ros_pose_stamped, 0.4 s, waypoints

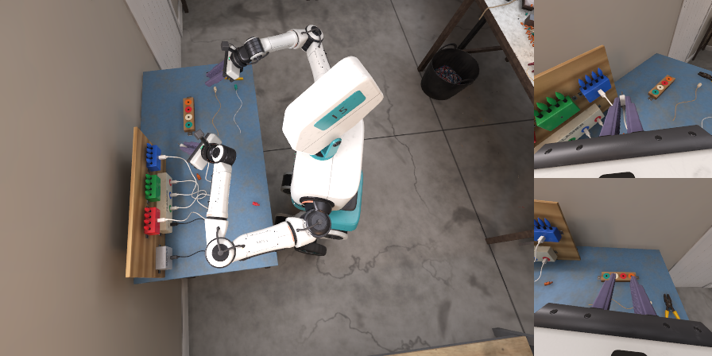R 558 -293 1025, 76 13 -64, 16 -99 0, 34. L 572 23 1005, 77 -27 -58, -33 -94 1, 12. Base. Camera 155 432 1949, 8 -34 -94, -98 -19 -2
right_pose: {position: {x: 0.5578, y: -0.2930, z: 1.0252}, orientation: {x: -0.902, y: -0.074, z: -0.423, w: 0.035}}
right_gripper: {position: 0.0338}
left_pose: {position: {x: 0.5717, y: 0.0232, z: 1.0054}, orientation: {x: 0.875, y: -0.148, z: 0.453, w: 0.080}}
left_gripper: {position: 0.0119}
base: {forward: 0.0000, left: 0.0000, turn_left: 0.000}

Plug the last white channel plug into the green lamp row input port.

left_pose: {position: {x: 0.5660, y: 0.1272, z: 0.9913}, orientation: {x: 0.901, y: 0.068, z: 0.427, w: -0.035}}
left_gripper: {position: 0.0000}
